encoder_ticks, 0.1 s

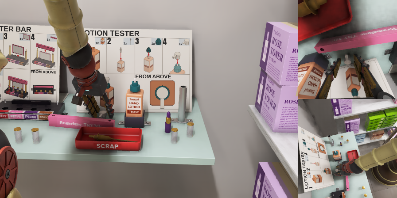R joints -7 20 46 76 -45 13 59, 760 43 30, 50 -10 -86, 19 98 0, 46. Torso joints 267. Camera -195 -224 487, 92 10 -38, 12 -99 2
1972,2271,2566,2909,1540,2195,2720,46,267

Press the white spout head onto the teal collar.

1971,2271,2568,2908,1538,2196,2722,6,267
